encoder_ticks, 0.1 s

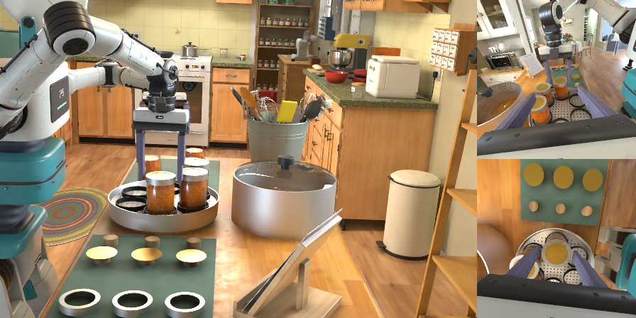R joints 137 27 -130 107 128 -68 155, 416 -135 141, 0 0 -100, -99 12 0, 84. L joints 93 67 -92 117 -31 39 -64, 416 56 221, 8 -94 -34, -100 -8 0, 108. Torso joints 387. Camera 496 -1515 561, 8 96 -26, 100 -7 5
3609,2350,566,3271,3503,1275,3808,84,3104,2805,1004,3383,1694,2495,1323,108,387

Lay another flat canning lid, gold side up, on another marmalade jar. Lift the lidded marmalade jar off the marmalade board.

3620,2357,573,3269,3510,1259,3801,84,3096,2829,1010,3383,1699,2509,1312,108,387
